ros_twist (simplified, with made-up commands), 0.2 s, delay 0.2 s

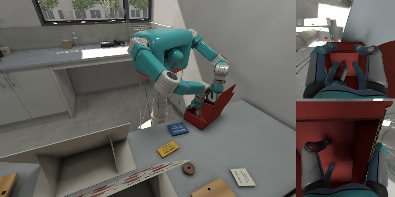R 385 -72 16, -6 1 -100, -66 75 5, 86, tips 0 -52 122, 49 0 123, 0 48 123, -53 0 122. L 436 62 98, 6 1 -100, 74 67 5, 55, tips 0 35 124, 35 0 123, 0 -34 123, -34 0 123. Base. Camera 687 -786 630, -61 56 -57, 68 74 0

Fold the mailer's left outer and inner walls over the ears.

right_twist: {linear: {x: 0.000, y: 0.000, z: 0.000}, angular: {x: 0.00, y: 0.00, z: 0.00}}
right_gripper: {position: 0.083}
right_thumb: {thumb_x: 0.000, thumb_y: 0.000, thumb_z: 0.000}
right_index: {index_x: 0.000, index_y: 0.000, index_z: 0.000}
right_middle: {middle_x: 0.000, middle_y: 0.000, middle_z: 0.000}
right_ring: {ring_x: 0.000, ring_y: 0.000, ring_z: 0.000}
left_twist: {linear: {x: 0.000, y: 0.000, z: 0.000}, angular: {x: 0.00, y: 0.00, z: 0.00}}
left_gripper: {position: 0.056}
left_thumb: {thumb_x: 0.000, thumb_y: 0.000, thumb_z: 0.000}
left_index: {index_x: 0.000, index_y: 0.000, index_z: 0.000}
left_middle: {middle_x: 0.000, middle_y: 0.000, middle_z: 0.000}
left_ring: {ring_x: 0.000, ring_y: 0.000, ring_z: 0.000}
cmd_vel: {linear: {x: 0.000, y: 0.000}, angular: {z: 0.00}}
